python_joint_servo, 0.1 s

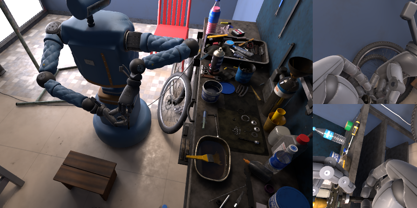R joints 83 -5 -91 71 -84 9 -93, 504 311 85, -42 90 4, 81 40 -44, 0, tips 17 36 107, 24 52 109, 6 45 63, -14 43 56. L joints 144 75 -121 128 80 -63 43, 504 304 134, 0 0 -100, -97 23 0, 25, tips 17 -26 124, 25 -67 125, 6 -67 125, -13 -41 67. Torso joints 214. Camera 1057 563 876, -63 -13 -76, -20 98 0
right.servo_j([1.446, -0.091, -1.587, 1.244, -1.473, 0.156, -1.617])
right.gripper.move(0.000)
right.move_thumb(0.017, 0.036, 0.107)
right.move_index(0.024, 0.052, 0.109)
right.move_middle(0.006, 0.045, 0.063)
right.move_ring(-0.014, 0.043, 0.056)
left.servo_j([2.509, 1.302, -2.105, 2.236, 1.391, -1.095, 0.752])
left.gripper.move(0.025)
left.move_thumb(0.017, -0.026, 0.124)
left.move_index(0.025, -0.067, 0.125)
left.move_middle(0.006, -0.067, 0.125)
left.move_ring(-0.013, -0.041, 0.067)
torso.move(0.214)

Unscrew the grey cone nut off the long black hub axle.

right.servo_j([1.445, -0.091, -1.586, 1.243, -1.472, 0.157, -1.620])
right.move_thumb(0.022, 0.051, 0.102)
right.move_index(0.023, 0.033, 0.090)
right.move_ring(-0.013, 0.043, 0.056)
left.servo_j([2.460, 1.339, -2.069, 2.137, 1.633, -0.995, 0.247])
left.move_middle(0.006, -0.068, 0.125)
left.move_ring(-0.013, -0.041, 0.066)
